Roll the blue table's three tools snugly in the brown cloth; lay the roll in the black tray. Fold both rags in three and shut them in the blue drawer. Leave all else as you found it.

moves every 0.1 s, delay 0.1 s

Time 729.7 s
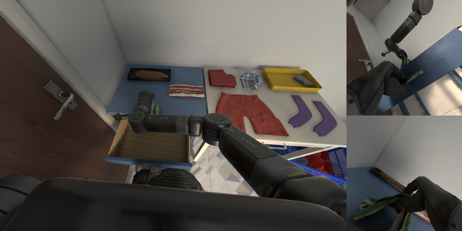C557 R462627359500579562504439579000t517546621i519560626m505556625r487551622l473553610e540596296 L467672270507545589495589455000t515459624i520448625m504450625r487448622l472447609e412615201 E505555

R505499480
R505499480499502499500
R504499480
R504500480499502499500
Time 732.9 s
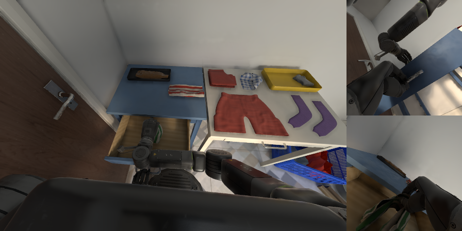C557 R469647328504581559506441581000t517546621i519560626m505556625r487551622l473553610e544620271 L467672270507545589495589455000t515459624i520448625m504450625r487448622l472447609e412615202 E505555

hold
hold
hold
hold
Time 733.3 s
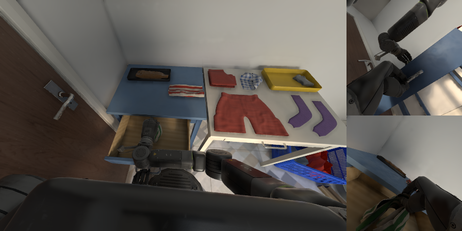C557 R469647328504581559506441581000t517546621i519560626m505556625r487551622l473553610e544620271 L467672270507545589495589455000t515459624i520448625m504449625r487448622l472447609e412615202 E505555

hold
hold
hold
hold
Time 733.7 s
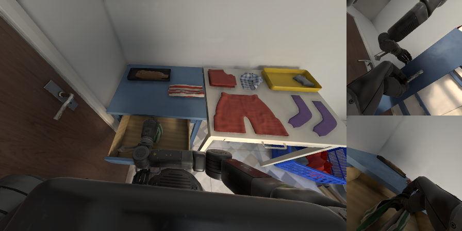C557 R469647328504581559506441581000t517546621i519560626m505556625r487551622l473553610e544620271 L467672270506545589495589455000t515459624i520448625m504449625r487448622l472447609e412615202 E505555

hold
hold
hold
Lm501501500r502508496l502507497
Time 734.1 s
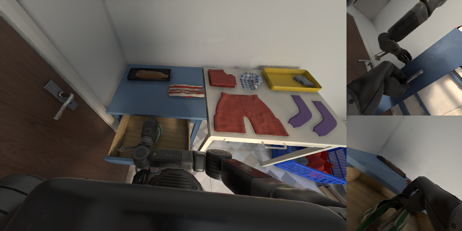C557 R469647328504581559506441581000t517546621i519560626m505556625r487551622l473553610e544620271 L467672270506545589495589455000t515459624i520448625m504449625r487448622l472447609e412615202 E505555

hold
hold
Lm500502499
hold
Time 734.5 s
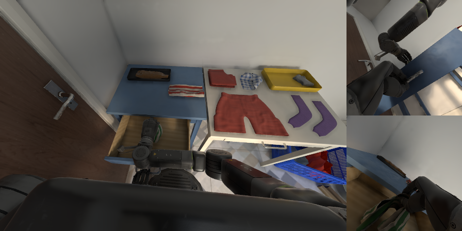C557 R469647328504581559506441581000t517546621i519560626m505556625r487551622l473553610e544620271 L467672270507545589495589455000t515459624i520448625m504449625r487448622l472447609e412615202 E505555

hold
R501500503
R502499508
R502499512
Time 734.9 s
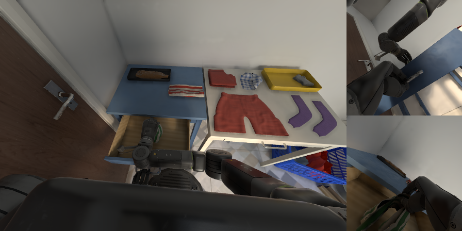C557 R469647328504581559506441581000t517546621i519560626m505556625r487551622l473553610e544620272 L467672270507545589495589455000t515460624i520448625m504449625r487448622l472447609e412615202 E505555

R502498514
R501498513
R501498513
R501501509
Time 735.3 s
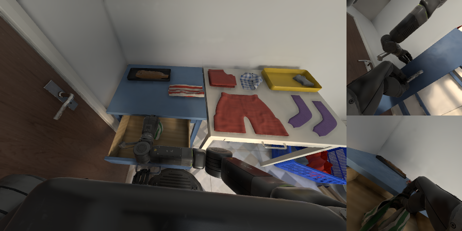C557 R469647333504581559506441581000t517546621i519560626m505556625r487551622l473553610e544619273 L467672270507545589495589455000t515460624i520448625m504449625r487448622l472447609e412615202 E505555

R501504503
R500507498
R501508496
R501508496
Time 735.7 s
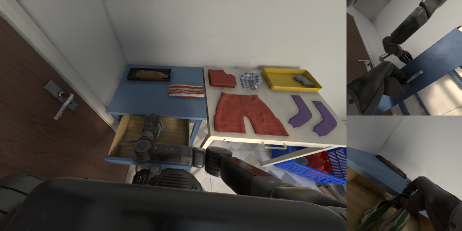C557 R469648335504581559506441581000t517546621i519560626m505556625r487551622l473553610e544619273 L467672270507545589495589455000t515460624i520448625m504449625r487448622l472447609e412615202 E505555

R501508496
R500507496
R500506496
R500505495
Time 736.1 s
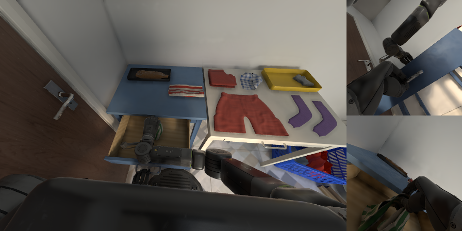C557 R469652333505581559506441581000t517546621i519560626m505556625r487551622l473553610e544620272 L467672270507545589495589455000t515460624i520448625m504449625r487448622l472447609e412615202 E505555

R500505495
R500505495
R500505495
R501505495
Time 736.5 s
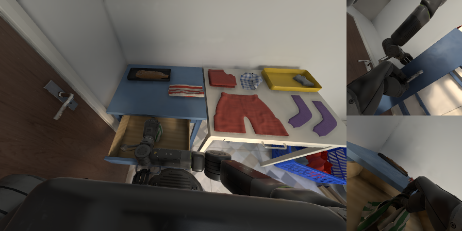C557 R469654331505581559506441581000t517546621i519560626m505556625r487551622l473553610e543621270 L467672270507545589495589455000t515460624i520448625m504449625r487448622l472447609e412615202 E505555

R501505495e499500500
R501504497
hold
hold
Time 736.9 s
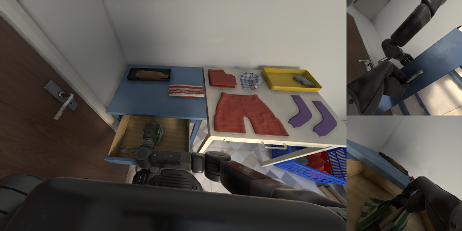C557 R469656329504581559506441581000t517546621i519560626m505556625r487551622l473553610e543621270 L467672270507545589495589455000t515460624i520448625m504449625r487448622l472447609e412615202 E505555

hold
R500499500
R497500499499499500500 Lm500502498r501507496l504507497
R494501499499497501500
R493501499499495501500
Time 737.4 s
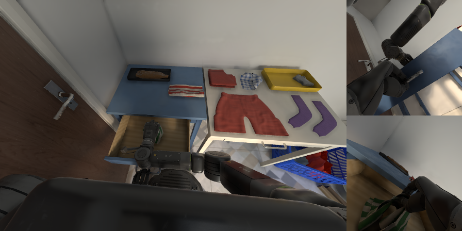C557 R468656329504581558506441581000t517546621i519560626m505556625r487551622l473553610e543621270 L467672270507545589495589455000t515459624i520448625m504450625r487448622l472447609e412615202 E505555

R493501500499495501500 Lm500502499l503506498
R493501500498495501500
R492501500498495501500
R492501500499495501500
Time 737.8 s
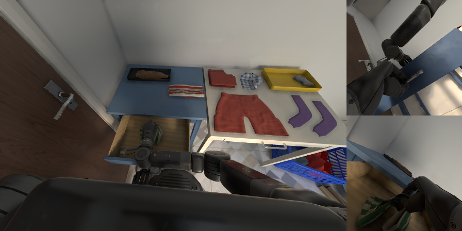C557 R465657329500582557501443582000t517546621i519560626m505556625r487551622l473553610e543621270 L467672270507545589495589455000t515459624i520448625m504449625r487448622l473447609e412615202 E505555

R492501500499496500500
R492502499499496500500
R493502498498495501500
R494502498498495501500
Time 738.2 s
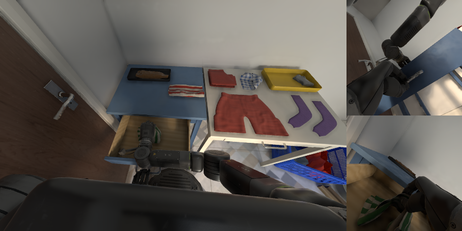C557 R461658329496583556496444583000t517546621i519560626m505556625r487551622l473553610e542620271 L467672270507545589496589455000t515459624i520448625m504449625r487448622l473447609e412615202 E505555

R494502498498495501500
R493502498498495501500
R493503498498495500500
R494502498498495500500 Ll502506497
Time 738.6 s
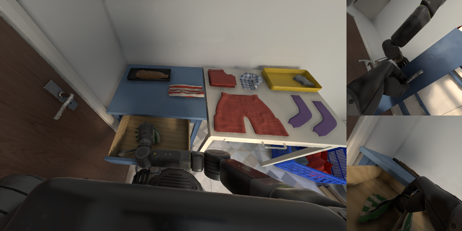C557 R458659328491584553491446584000t517546621i519560626m505556625r487551622l473553610e543620271 L467672270507545589496589455000t515459624i520448625m504449625r487448622l473447609e412615202 E505555

R494502498498495500500
R496501498
hold
hold
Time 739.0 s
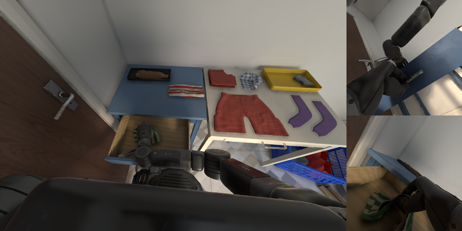C557 R456661327489586550486449585000t517546621i519560626m505556625r487551622l473553610e543620272 L467672270507545589496589455000t515459624i520448625m504449625r487448622l472447609e412615202 E505555

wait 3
R499501499499499500500
R497503497497498500500
R495504496497497500500
R495504495497497500500
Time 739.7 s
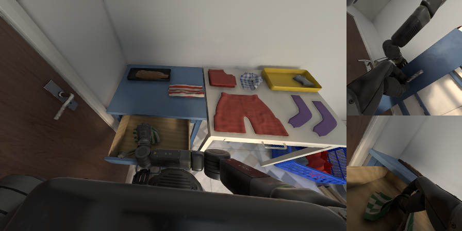C557 R455661326488587549485450585000t517546621i519560626m505556625r487551622l473553610e543620272 L467672270507545589496589455000t515459624i520448625m504449625r487448622l472447609e412615202 E505555

R495505495497497500500e498498503
R495505496496497499500
R495504497497497499500
R496504496497498499500
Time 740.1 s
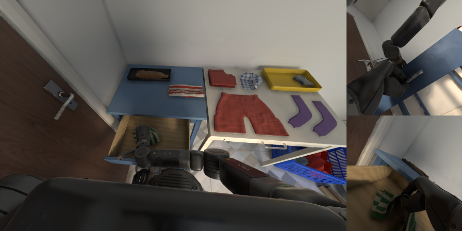C557 R453663324486589544481454587000t517546621i519560626m505556625r487551622l473553610e542619272 L467672270507545589496589455000t515459624i520448625m504449625r487448622l472447609e412615202 E505555

R497505495496499500500
R498505494495499500500
R499505494495499500500
R499505494496499500500
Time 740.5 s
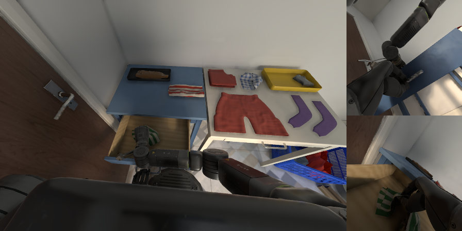C557 R451666322486591540479458589000t517546621i519560626m505556625r487551622l473553610e541620272 L467672270507545589496589455000t515459624i520448625m504449625r487448622l472447609e412615202 E505555

R499505495496500500500
R499505495495500499500 Lt503472486l501505498
R499505495495500499500
R499505495496500500500
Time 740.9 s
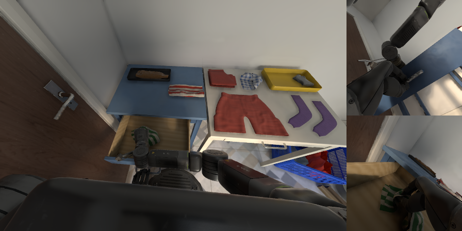C557 R450668319487593534478464591000t517546621i519560626m505556625r487551622l473553610e541620271 L467672270507545589496589455000t515459624i520448625m504449625r487448622l472447609e412615202 E505555

hold
R500501499499500500500
hold
hold
R501499500
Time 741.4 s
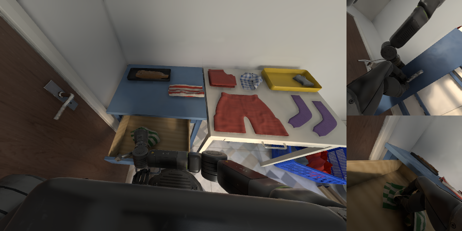C557 R450670318487594530478468592000t517546621i519560626m505556625r487551622l473553610e540620270 L467672270507545589496589455000t515459624i520448625m504449625r487448622l472446609e412615202 E505555

R503496501501501500500
R507492504503503500500
R510489506505505500500
R511487507506505500500
R511487506506505500500
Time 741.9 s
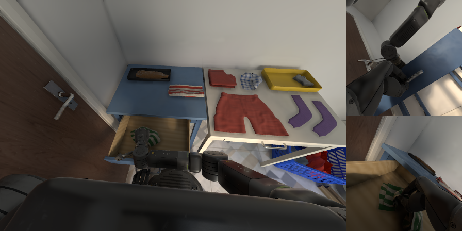C557 R452667319488593534481464592000t517546621i519560626m505556625r487551622l473553610e541620270 L467672270507545589496589455000t515459624i520448625m504449625r487448622l472446609e412615202 E505555

R511487507506506500500
R511488507506506499500
R511487507506506499500e501498503
R513488506505505500500e504499504
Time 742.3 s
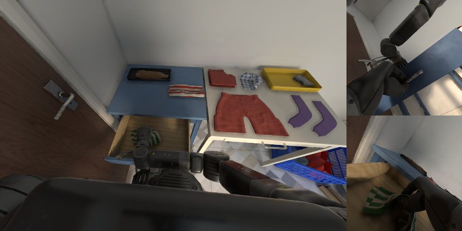C557 R456662322491590542488457589000t517546621i519560626m505556625r487551622l473553610e542621270 L467672270507545589496589455000t515459624i520448625m504449625r487448622l472446609e412615202 E505555

R517490506505506500500e508500503
R521493506505506499500
R521493506505506499500
R522493507504505499500
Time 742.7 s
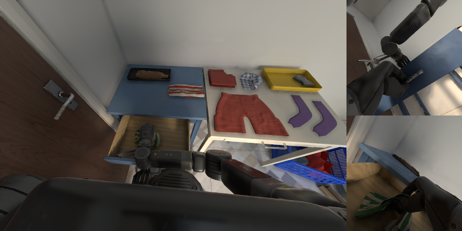C557 R462658325496587549495451587000t517546621i519560626m505556625r487551622l473553610e545621271 L467672270507545589496589455000t515459624i520448625m504449625r487448622l472446609e412615202 E505555

R521493506504505500500
R522493507505505500500
R521493506505506500500
R522494506504505499500
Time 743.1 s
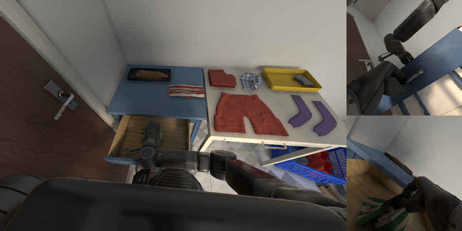C557 R470656327499584554500446584000t517546621i519560626m505556625r487551622l473553610e550621271 L467672270507545589496589455000t515459624i520448625m504449625r487448622l472446609e412615202 E505555

R522496504502503500500e515499503
R523498504501502500500
R524498503501502500500
R523498503
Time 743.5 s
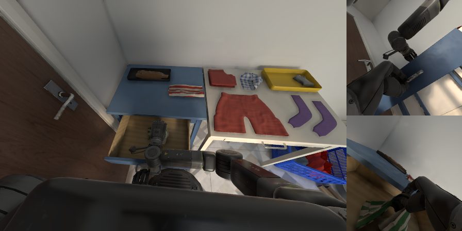C557 R479654329502582557504443582000t517546621i519560626m505556625r487551622l473553610e556621272 L467672270507545589496589455000t515459624i520448625m504449625r487448622l472446608e412615202 E505555

R523498503501501500500 Lm500501500l503506498
R523498503501501500500
R523499503501502500500e519498501
R518499502
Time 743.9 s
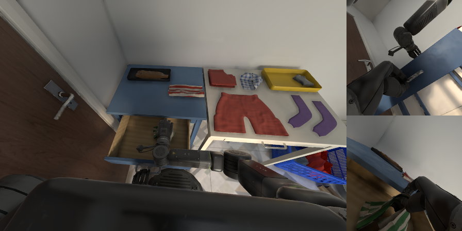C557 R488653330504581558505442581000t517546621i519560626m505556625r487551622l473553610e564621271 L466672270507545589496589455000t515459624i520448625m504449625r487448622l472447609e412615202 E505555

R510499501
hold
hold
hold
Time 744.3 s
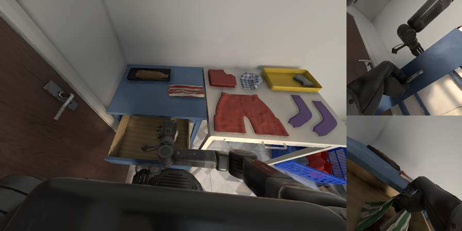C557 R493653331504581559506441581000t517546621i519560626m505556625r487551622l473553610e567621271 L466672270507545589496589455000t515459624i520448625m504449625r487448622l472447609e412615202 E505555

hold
hold
hold
hold
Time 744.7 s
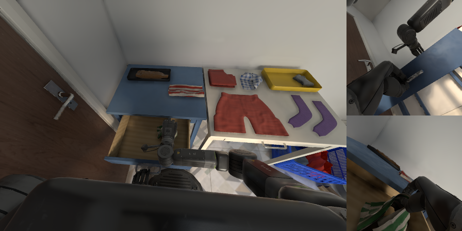C557 R493653331505581559506441581000t517546621i519560626m505556625r487551622l473553610e567621271 L466672270507545589496589455000t515459624i520448625m504449625r487448622l472447609e412615202 E505555

hold
hold
R496501498499499500500 Lm500502499l502505498
R492503496499498500500
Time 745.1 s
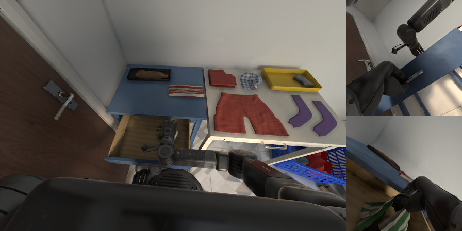C557 R492653331505581559506441581000t517546621i519560626m505556625r487551622l473553610e567621271 L466672270507545589496589455000t515459624i520448625m504449625r487448622l472447609e412615202 E505555

R489504495499498500500
R489504495499498500500
R489504494499497500500
R490504494499497500500
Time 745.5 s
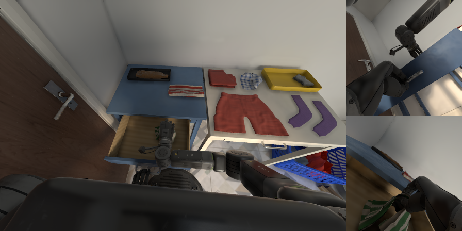C557 R488655329503582557504442582000t517546621i519560626m505556625r487551622l473553610e565622271 L466672270507545589496589455000t515459624i520448625m504449625r487448622l472446609e412615202 E505555

R489504493499497501500
R487503493498497501500
R486503492497496501500
R487502493497496500500e493499502
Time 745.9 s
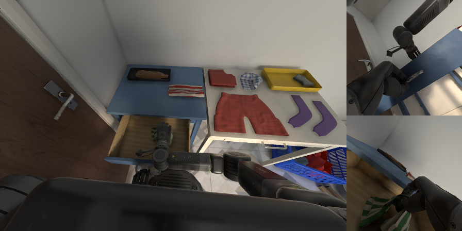C557 R483657326500583556501444583000t517546621i519560626m505556625r487551622l473553610e562622270 L466672270507545589496589455000t515459624i520448625m504449625r487448622l472446609e412615202 E505555

R488503493497496500500e494499502
R487502493498497501500e493499501
R486503493498497501500
R487503493497497501500
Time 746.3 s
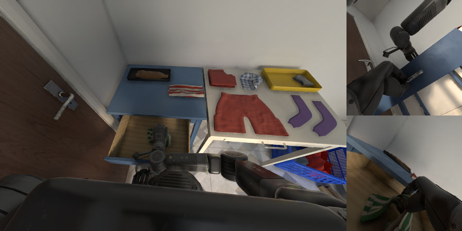C557 R478658323497585553497447585000t517546621i519560626m505556625r487551622l473553610e560622270 L466672270507545589496589455000t515459624i520448625m504449625r487448622l472446609e412615202 E505555

R488503493497496500500
R488503494497497501500
R488504494497497501500
R488504495496497500500
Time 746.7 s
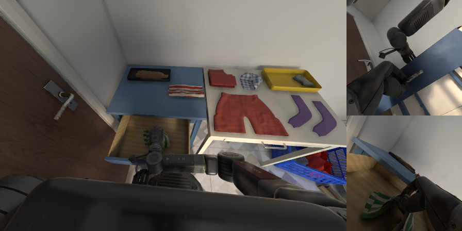C557 R472660320494587549494450586000t517546621i519560626m505556625r487551622l473553610e557623270 L466672270507545589496589455000t515459624i520448625m504449625r487448622l472446609e412615202 E505555

R488504494496497500500
R488504494497497500500 Lr501507497l501505498
R489505494497497501500
R489504495497497501500
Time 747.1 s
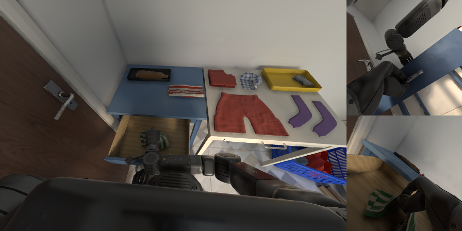C557 R468662318492589545490454588000t517546621i519560626m505556625r487551622l473553610e554623269 L467672270507545589496589455000t515459624i520448625m504449625r487448622l472446609e412615202 E505555

R493502497e495502495
Re498502496
hold
hold
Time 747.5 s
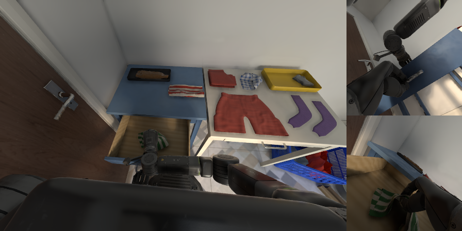C557 R465663316490590543488456589000t517546621i519560626m505556625r487551622l473553610e552624267 L467672270507545589496589455000t515459624i520448625m504449625r486448622l472446608e412615202 E505555

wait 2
R500503501498500499500
R500506501495501499500
R500508502494501499500
R500509502494502500500
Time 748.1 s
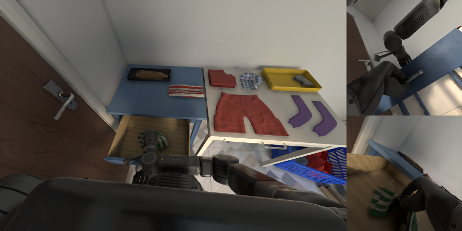C557 R465664317491591541488459590000t517546621i519560626m505556625r487551622l473553610e551624267 L467672270507545589496589455000t515459624i520448625m504449625r486448622l472446608e412615202 E505555

R500509502494501499500
R499509502494501499500
R499508502494501499500
R500508502495502500500
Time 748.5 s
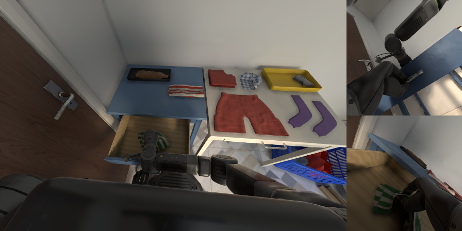C557 R465668317493594533489466594000t517546621i519560626m505556625r487551622l473553610e549624267 L467672270507545589496589455000t515459624i520448625m504449625r486448622l472446608e412615202 E505555

R500505501496501500500
R501502501
hold
hold
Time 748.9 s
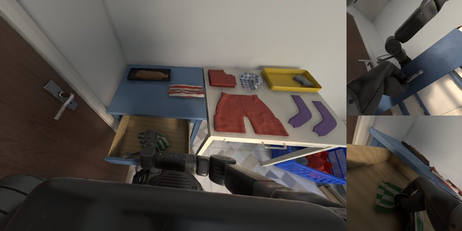C557 R464670317494596528491471595000t517546621i519560626m505556625r487551622l473553610e548624267 L467672270507545589496589455000t515459624i520448625m504449625r486448622l472446608e412615202 E505555

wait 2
R500500500501500500500t502522489i501480492m500492496r500501500l500501500
Rt500506497i502490496m499500498r500507500l500506500 Lt502473487m501503498r502508497
Rt498488502i501503499m499508500r500513500l499510500
Rt497481503i500507499m499510500r501510500l500510500
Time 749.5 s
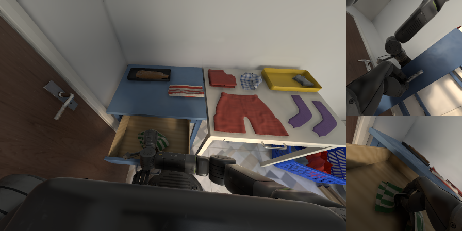C557 R464670317494595529491470595000t518545621i521560626m504558625r487555622l473557610e548624267 L467672270507545589496589455000t515459624i520448625m504450625r487448622l472446608e412615202 E505555

R501499501t497479503i500509500m500509500r500509500l501507500
Rt499489501i500505500m500504500r500506500l500507500
Rt500497500i500501500
R501498500t500501500
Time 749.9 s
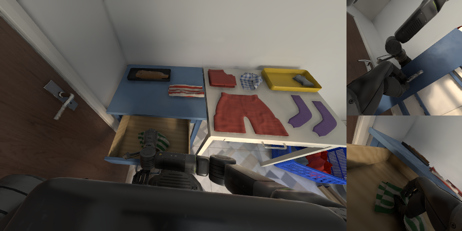C557 R464670317494595529491470595027t515525624i521567625m504568625r487567622l473568610e548624267 L467672270507545589496589455000t515459624i520448625m504450625r487448623l472446608e412615202 E505555

R501493499
R501487498
R501484497
R501483496e502498504
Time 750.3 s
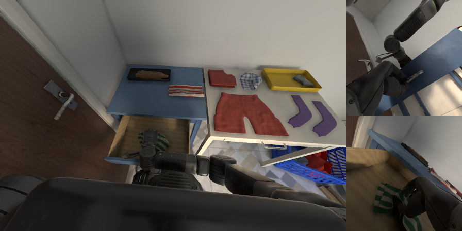C557 R464667317494595529491470595026t515526624i521567625m504567625r487568622l472569610e548624267 L467672270507545589496589455000t515459624i520448625m504450625r487448623l472446608e412615202 E505555

R502483496e502498505
R503483498t500496500i500504500m500504500r500503500l500504500
R511483501498499501500r500504500 Lr502509496
R521481504495497502500
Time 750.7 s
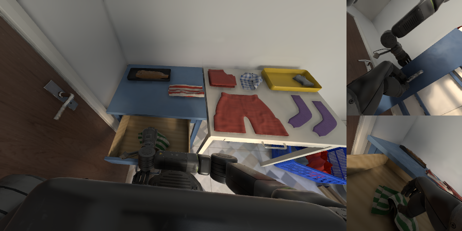C557 R465661315494596529491471595030t515524624i521569625m504570625r487570622l472572610e549623268 L467672270507545589496589455000t515459624i520448625m504450625r487448623l472446608e412615202 E505555

R528481505494496503500
R528482506494496503500
R528482506494496503500e533493509
R527482506493496503500e532491510
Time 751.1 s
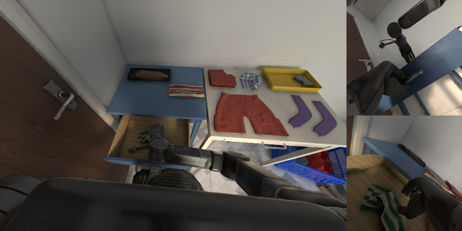C557 R475654317489597521487478597034t515523624i521571625m504571625r487572622l472573610e560622270 L466672270507545589496589455000t515459624i520448625m504450625r487448623l472446608e412615202 E505555

R528482505493496503500
R526483505494496503500
R517488504
R507495502498499501500
